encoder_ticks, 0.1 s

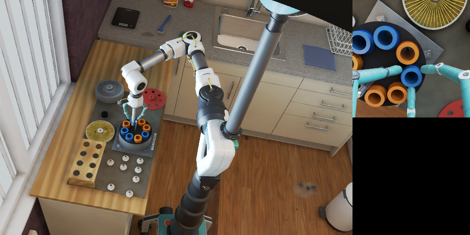R joints 84 87 -96 121 -97 80 -51, 340 -364 103, 0 0 -100, -7 -100 0, 40, tips 0 -26 199, 23 13 199, -23 13 199. Torso joints 482. Base. Camera 387 828 1610, -14 -62 -77, -99 5 14
3005,3039,955,3430,943,2958,1465,40,0,-26,199,23,13,199,-23,13,199,482,0,0,2048

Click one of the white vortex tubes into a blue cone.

3005,3039,955,3430,943,2957,1465,45,0,-28,199,26,15,199,-25,14,199,482,0,0,2048
